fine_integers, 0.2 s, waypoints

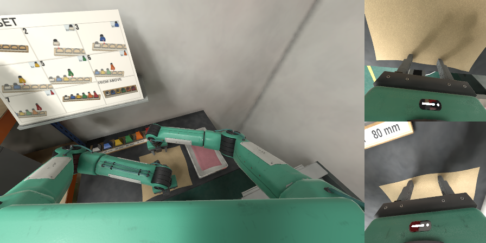R 492 135 13, 0 0 -100, 26 -97 0, 66. L 279 77 13, 1 0 -100, 26 -97 0, 66. Base. Camera 131 0 732, 65 -1 -76, -2 -100 0
49170,13530,1334,-31118,-4102,-2,6624,27877,7725,1327,-31133,-4096,-166,6574,0,0,0

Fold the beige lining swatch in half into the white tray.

49151,13526,1013,-31089,-4094,33,5623,27897,7738,1023,-31138,-4109,-133,5573,12,-54,-11
